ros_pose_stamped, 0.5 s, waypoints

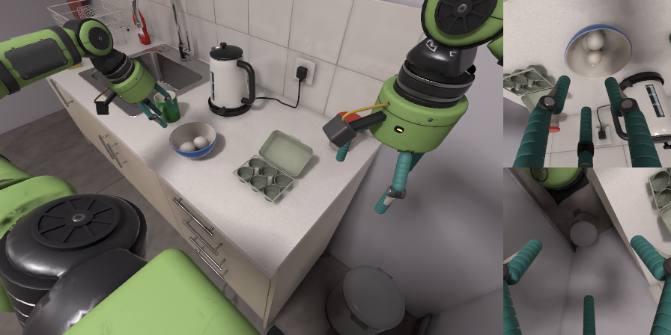R 406 76 296, 0 0 -100, 0 100 0, 102. L 348 586 197, 40 -7 -91, -12 98 -13, 47. Camera 108 53 579, 49 45 -74, 68 -74 0
right_pose: {position: {x: 0.4064, y: 0.0759, z: 0.2963}, orientation: {x: 0.000, y: 1.000, z: 0.000, w: 0.000}}
right_gripper: {position: 0.1019}
left_pose: {position: {x: 0.3481, y: 0.5863, z: 0.1966}, orientation: {x: -0.072, y: 0.976, z: -0.050, w: 0.201}}
left_gripper: {position: 0.0469}

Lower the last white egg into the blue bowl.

finished: true
